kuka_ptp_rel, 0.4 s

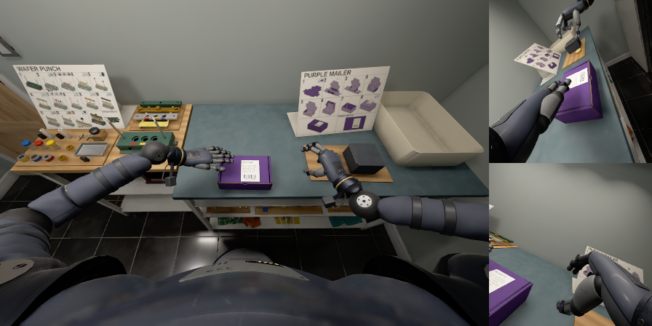R joints 53 77 -104 128 -59 -45 139, 455 -224 1047, 57 38 -73, 77 6 64, 61, tips 15 9 125, 24 84 125, 6 85 125, -10 40 66, -21 39 60. L joints 32 52 -54 107 -100 44 145, 458 137 966, 7 -16 -99, -36 92 -17, 30, tips 56 -104 75, 27 -143 97, 5 -153 102, -18 -145 98, -40 -122 85. Torso joints 850. Base. Head 0 57. Camera 120 0 1548, 54 0 -84, 0 -100 0

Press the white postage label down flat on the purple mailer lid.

R: PTP_REL {A1 -0.02, A2 0.03, A3 -0.01, A4 0.03, A5 -0.05, A6 -0.02, A7 0.02}
L: PTP_REL {A1 -3.39, A2 10.92, A3 5.61, A4 0.62, A5 15.23, A6 0.70, A7 -12.79}
L: GRIP(29.5)
